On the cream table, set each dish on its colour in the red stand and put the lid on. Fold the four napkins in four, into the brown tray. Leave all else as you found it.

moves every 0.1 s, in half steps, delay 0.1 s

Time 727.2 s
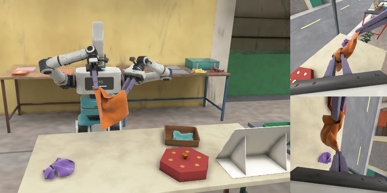C517 R435605607522571433513430430002e350583651 L472614616460564435415500553019e542602713

hold
hold
hold
hold
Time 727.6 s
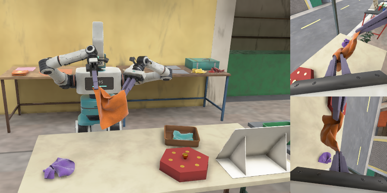C517 R435605607522571433513430430002e350583651 L472614616460564435415500553015e542602713

hold
hold
hold
hold
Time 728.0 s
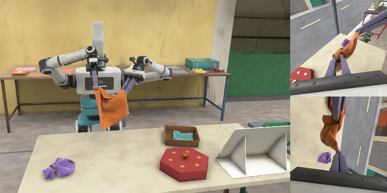C517 R435605607522571433513430430002e350583651 L472614616460564435415500553015e542602713

hold
hold
hold
hold
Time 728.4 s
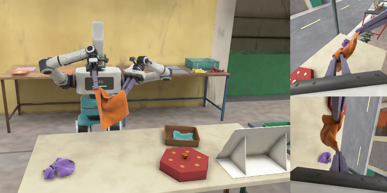C517 R435605607522571433513430430002e350583651 L472614616460564435415500553015e542602713

hold
hold
hold
hold
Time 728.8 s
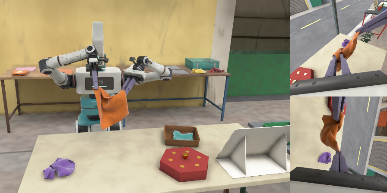C517 R435605607522571433513430430002e350583651 L472614616460564435415500553015e542602713

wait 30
L500500500500500500512
hold
hold
hold
hold
hold
hold
hold
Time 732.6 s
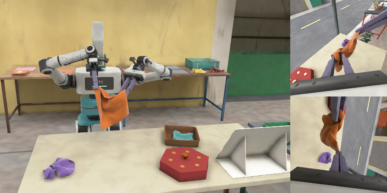C517 R435605607522571433513430430002e350583651 L472614616460564435415500553027e542602713

L501500501500500500510
L501498504
L505492509500500500503e502492511
L511482517
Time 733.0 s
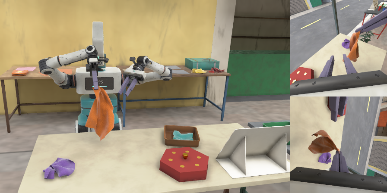C517 R435605607522571433513430430002e350583651 L473613616459564435415500553040e542601714

L515474525
L517470530
L519472532
L512486527499500501500
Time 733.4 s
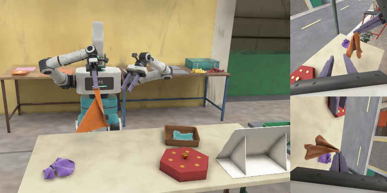C517 R435605607522571433513430430002e350583651 L476607623460564435415500553040e544600719

L502502520496500501497
L492522512493500504500
L486538508491500505500
L481546506491502505500
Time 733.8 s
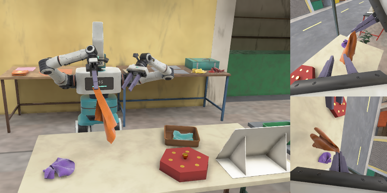C517 R435605607522571433514430430002e350583651 L475611626458560432415500552037e547604724

L480546505491502505500
L480546505491500505500
L480546505491500505497
L480546505491500505500
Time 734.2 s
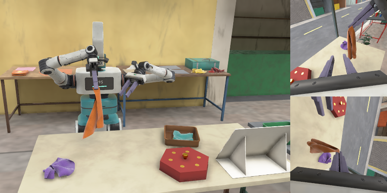C517 R435605607522571433513430430002e350583651 L471621627456553428415501553034e549610728

L480546505493500507500e508518517
L480544505491500508500e505514517
L480546505490500507497e505518514
L480546505491502505500e505524509
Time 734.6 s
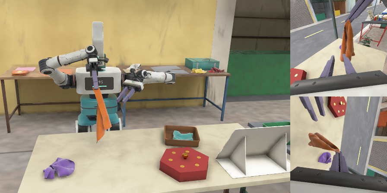C517 R435605607522571433514430430002e350583651 L466631628453546424415500553031e550614731

L481544506491500505500
L481542506491500505500
L483538505493500504500
L489528502494500503500
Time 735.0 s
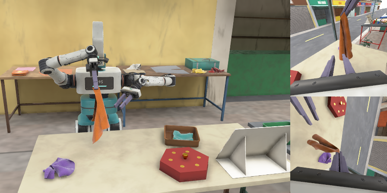C517 R435605607522571433514430430002e350583651 L462641629451539422415500553031e551620732

L493516501
L496506501
L499502501
hold
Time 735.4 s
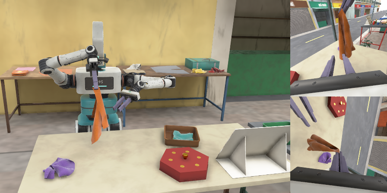C517 R435605607522571433513430430002e350583651 L461643630451537421415501553031e551621732

hold
hold
hold
hold
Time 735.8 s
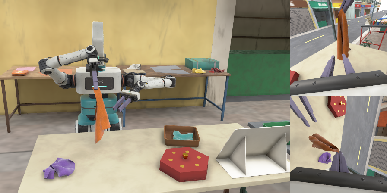C517 R435605607522571433513430430002e350583651 L461643630451538421415501553031e551621732

hold
hold
hold
hold
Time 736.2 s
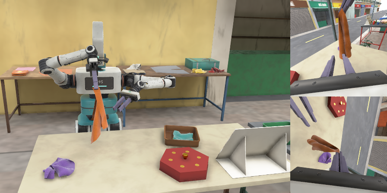C517 R435605607522571433513430430002e350583651 L461643630451538421415501553031e551621732

hold
hold
hold
hold
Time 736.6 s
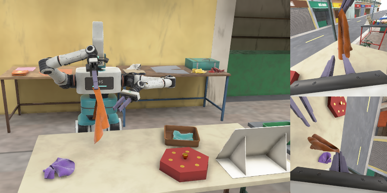C517 R435605607522571433513430430002e350583651 L461643630451538421415501553031e551621732

hold
hold
hold
hold
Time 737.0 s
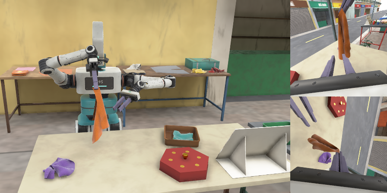C517 R435605607522571433513430430002e350583651 L461643630451538421415501553031e551621732

hold
hold
hold
hold
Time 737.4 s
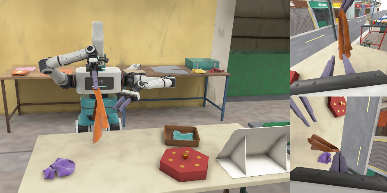C517 R435605607522571433513430430002e350583651 L461643630451538421415501553031e551621732

hold
hold
hold
hold
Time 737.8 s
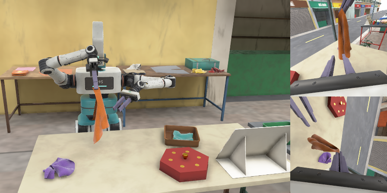C517 R435605607522571433513430430002e350583651 L461643630451538421415501553031e551621732

hold
hold
hold
hold
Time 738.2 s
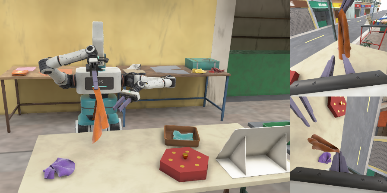C517 R435605607522571433513430430002e350583651 L461643630451538421415501553031e551621732

hold
hold
hold
hold
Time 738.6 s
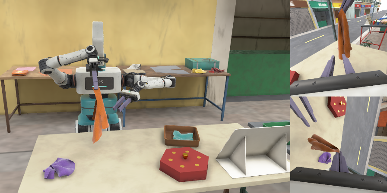C517 R435605607522571433513430430002e350583651 L461643630451538421415501553031e551621732

hold
hold
hold
hold
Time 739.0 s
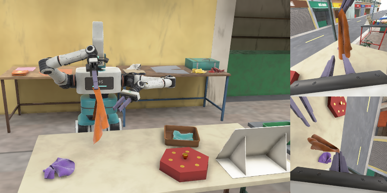C517 R435605607522571433513430430002e350583651 L461643630451538421415501553031e551621732

hold
hold
hold
hold
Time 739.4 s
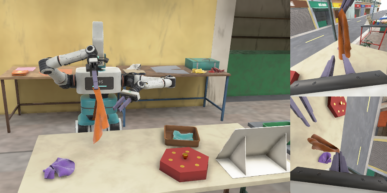C517 R435605607522571433513430430002e350583651 L461643630451538421415501553031e551621732

hold
R501500499500502497500
R503500497502506496500 L500502500
R504500496503512492500 L499504499499498501500
R504500496503516489500 L500504497499496501500
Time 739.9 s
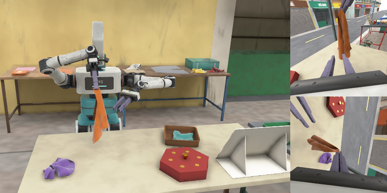C517 R436605607521571433507430429002e351583651 L461643629452537421415500552031e551622732

R506500495503518489500 L500504497500496500500
R507498493505520487500 L499506499500496500500
R506498492506520486500 L499508499
R505500493505520487500 L499506499500496500500
